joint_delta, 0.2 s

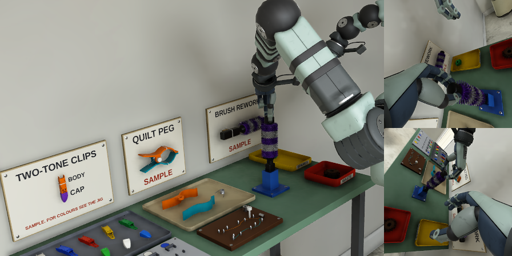R joints 165 41 20 109 18 -41 -70, 464 -206 276, 1 0 -100, 51 86 1, 58, tips 12 4 105, 20 74 106, 5 75 106, -8 34 55. L joints 146 11 40 103 15 -18 -34, 502 -10 231, 0 0 -100, -68 73 0, 22, tips 14 -22 105, 20 -56 105, 5 -57 105, -8 -36 47. Torso joints 658. Base. Camera -406 1072 641, 72 -62 -29, -67 -74 -8

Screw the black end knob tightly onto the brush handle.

R499500500499500499499501t500500500i500500500m500500500r500500500 L442518474407376333272485t500490498i499505499m500504499r500500500
